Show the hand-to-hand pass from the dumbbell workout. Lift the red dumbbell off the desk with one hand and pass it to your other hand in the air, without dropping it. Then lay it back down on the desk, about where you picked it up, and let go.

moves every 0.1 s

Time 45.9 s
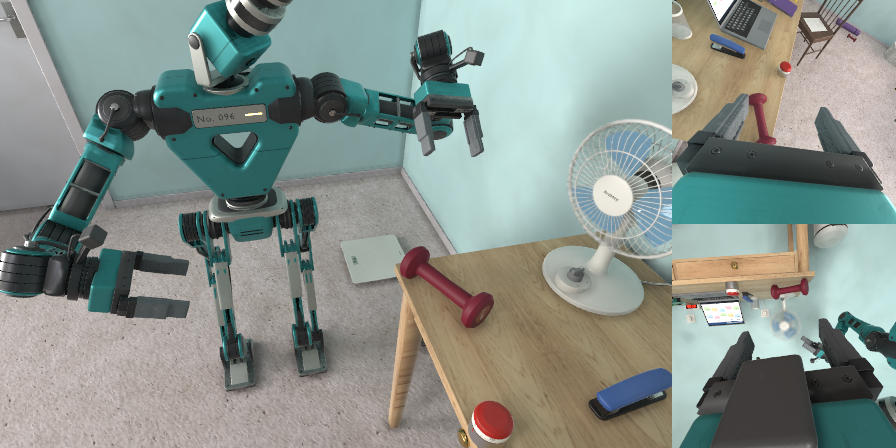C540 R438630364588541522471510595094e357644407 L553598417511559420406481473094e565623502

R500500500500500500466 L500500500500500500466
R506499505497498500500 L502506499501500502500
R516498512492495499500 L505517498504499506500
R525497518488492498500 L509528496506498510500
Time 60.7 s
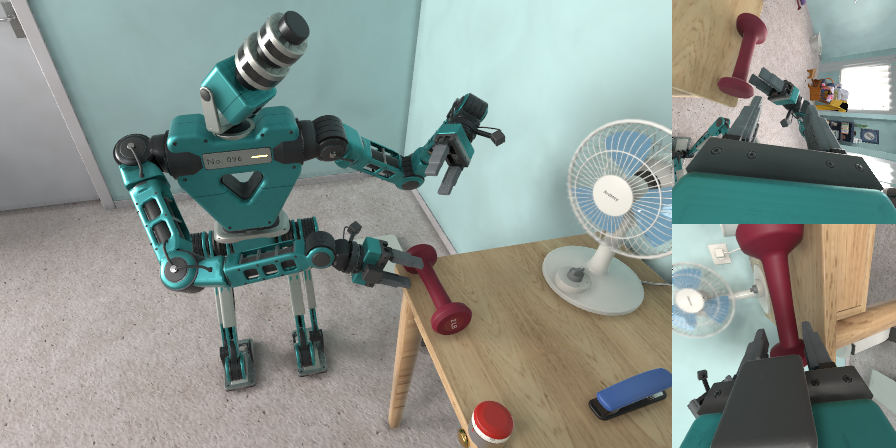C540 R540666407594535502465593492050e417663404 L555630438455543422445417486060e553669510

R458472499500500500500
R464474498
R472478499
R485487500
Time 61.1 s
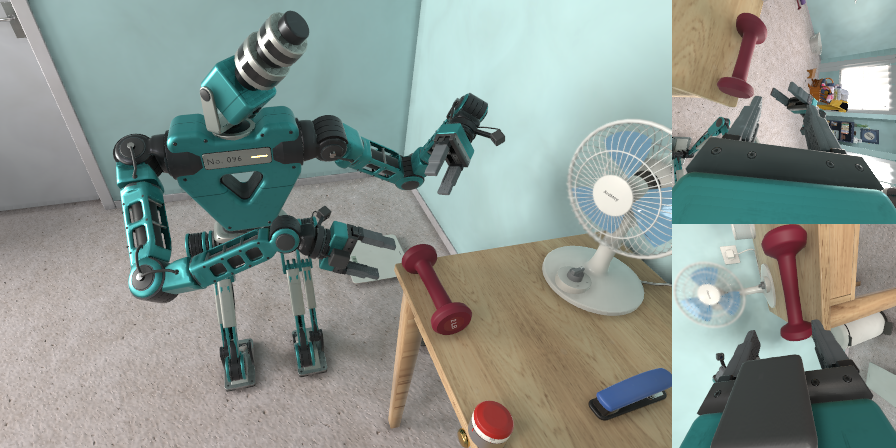C540 R524655406594535501465593492079e404662398 L555630438455543422445417486060e553669510

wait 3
R500500500
hold
hold
R500501499
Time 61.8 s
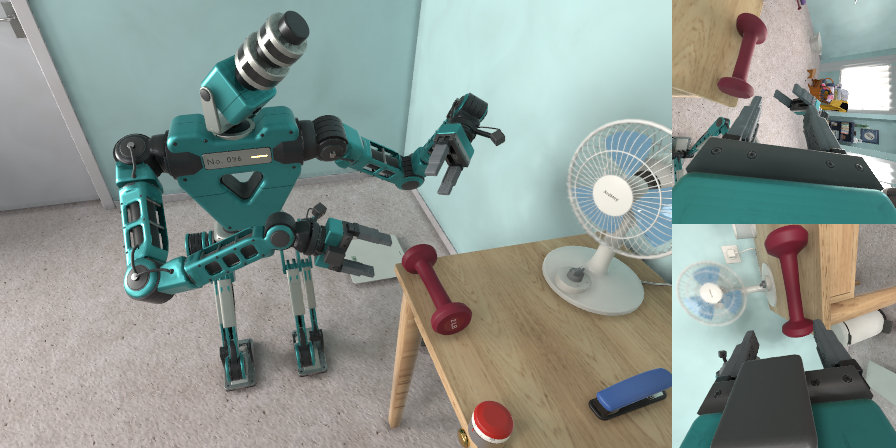C540 R523654406594535502465593492080e403661397 L555630438455543422445417486060e553669510

hold
hold
hold
hold
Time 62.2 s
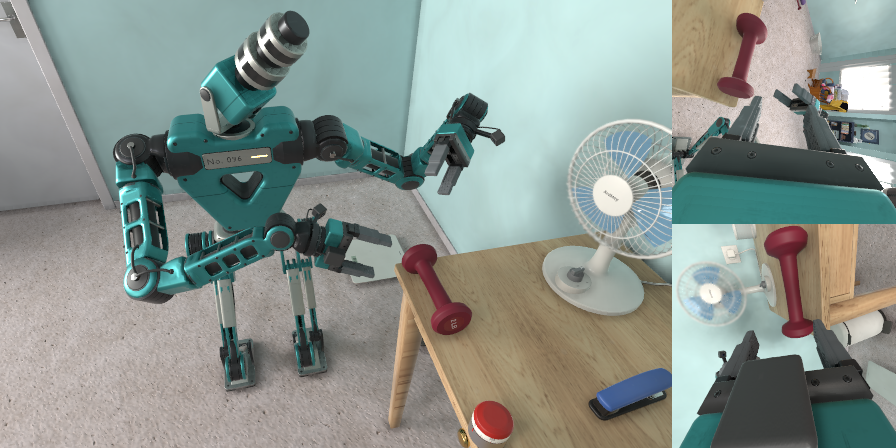C540 R523654406594535502465593492080e403661397 L555630438455543422445417486060e553669510

hold
hold
hold
hold
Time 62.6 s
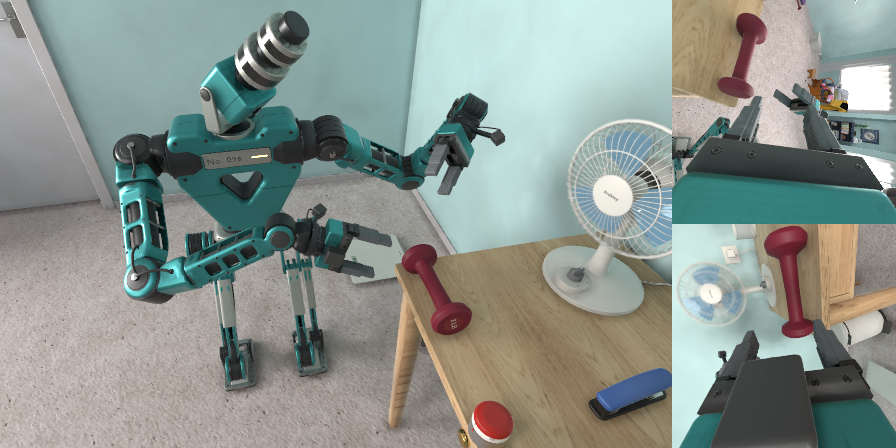C540 R523654406594535502465593492080e403661397 L555630438455543422445417486060e553669510

done
